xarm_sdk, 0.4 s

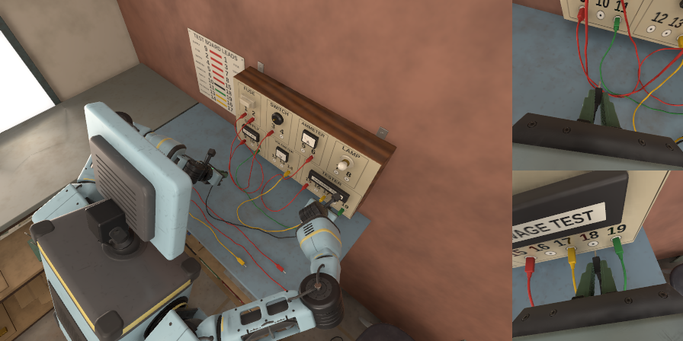R 697 -262 102, 66 0 -75, 0 -100 0, 12. L 543 167 101, 66 0 -75, -1 -100 -1, 12. Base. Camera 113 -419 1099, 44 40 -81, 68 -74 0
right.set_servo_cartesian([697.3, -261.8, 101.7, -180.0, -41.0, -0.2])
right.set_gripper_position(91)
left.set_servo_cartesian([543.1, 166.6, 100.9, -179.1, -41.1, -1.2])
left.set_gripper_position(91)
base.move(0.0, 0.0, 0.0)

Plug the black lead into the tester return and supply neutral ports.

right.set_servo_cartesian([697.3, -261.7, 101.8, -180.0, -41.0, -0.2])
right.set_gripper_position(0)
left.set_servo_cartesian([586.6, 161.5, 107.9, -179.1, -41.1, -1.2])
left.set_gripper_position(0)
base.move(0.2, 0.0, 0.0)
